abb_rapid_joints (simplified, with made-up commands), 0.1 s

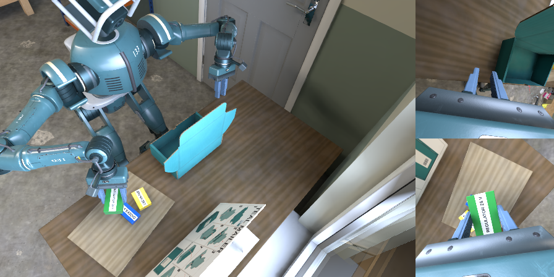R joints 100 62 -86 108 82 -99 86, 471 -324 117, 22 -18 -96, -65 -76 -1, 54. L joints 74 68 -50 124 96 -93 56, 403 243 141, 26 -26 -93, -1 -96 27, 26. Torso joints 257. Base. Camera 899 -397 986, -37 43 -82, 71 70 5
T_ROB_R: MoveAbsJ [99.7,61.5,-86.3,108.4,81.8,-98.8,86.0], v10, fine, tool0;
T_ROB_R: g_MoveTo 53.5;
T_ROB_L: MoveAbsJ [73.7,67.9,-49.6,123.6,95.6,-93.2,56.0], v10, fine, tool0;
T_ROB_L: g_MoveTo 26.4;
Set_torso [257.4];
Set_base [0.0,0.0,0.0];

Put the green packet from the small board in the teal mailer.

T_ROB_R: MoveAbsJ [99.3,59.3,-85.2,112.0,82.8,-98.3,84.4], v200, fine, tool0;
T_ROB_R: g_MoveTo 42.6;
T_ROB_L: MoveAbsJ [73.7,67.9,-49.6,123.6,95.6,-93.1,56.0], v10, fine, tool0;
